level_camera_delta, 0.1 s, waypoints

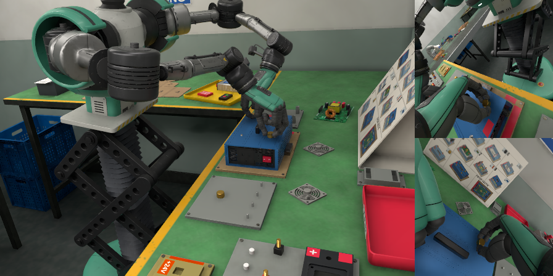R 140 400 909, 0 100 -1, 95 0 -31, 11, tips 15 32 124, 24 58 126, 6 59 125, -10 40 65, -22 39 59. L 112 402 1067, 1 100 1, 79 -1 61, 13, tips 15 -33 125, 24 -60 125, 6 -62 125, -10 -40 66, -21 -39 60. Base. Camera 492, -3 41 91, 100 8 0

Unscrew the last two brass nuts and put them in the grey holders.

R500500500501425501489t502526490i497486495m499489495r500500496l501501496 L500500500499425499487t503475490i498511496m499515494r500499498l500499498 B500500500
